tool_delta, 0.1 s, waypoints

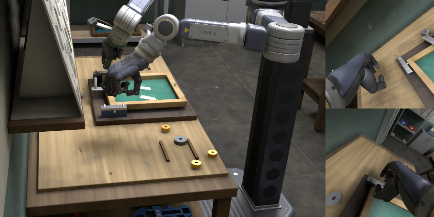R -167 645 1550, -21 98 -6, -23 2 97, 14, tips 17 26 107, 17 66 107, 6 44 67, -10 42 58, -22 40 53. L -84 597 1221, 0 100 0, 98 0 21, 13, tips 18 -27 106, 17 -67 108, 6 -43 74, -10 -40 66, -21 -39 60. Base. Camera 727, 2 46 89, 100 -5 0

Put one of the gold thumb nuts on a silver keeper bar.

R500500498500501500499t500500500i499500500m500500506r500499504l501499505 L500500500t500501500i500500500m500500500r500500500l500499500 B500500500
